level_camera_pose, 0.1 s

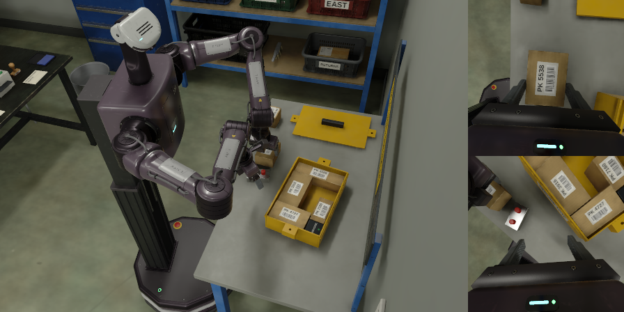R -11 1143 958, 23 96 15, 46 2 -89, 86. L 47 1247 1186, 13 94 32, 92 1 -38, 80. Base. Camera 1305, -5 73 68, 100 7 0
R497786489523596515546502411086 L512812547513594532592501462080 B500500500

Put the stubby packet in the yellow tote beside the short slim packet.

R494788490527596512541500409086 L512812547513594532592500462078
